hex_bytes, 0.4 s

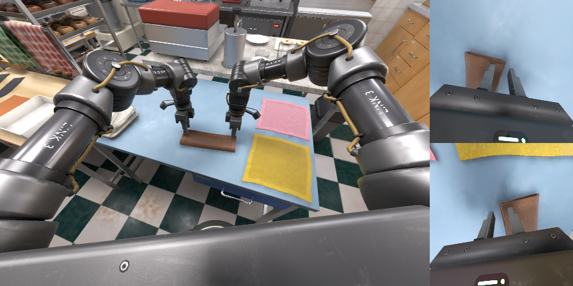R 91 543 449, -1 99 -10, -15 -11 -98, 30. L -143 543 484, -2 99 -11, 14 11 98, 30. Base. Head -6 54. Camera 1418, 0 81 58, 100 0 0

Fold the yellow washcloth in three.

8018436708A9803802B3D7FE7BD67474D7F580DB44800800800800800
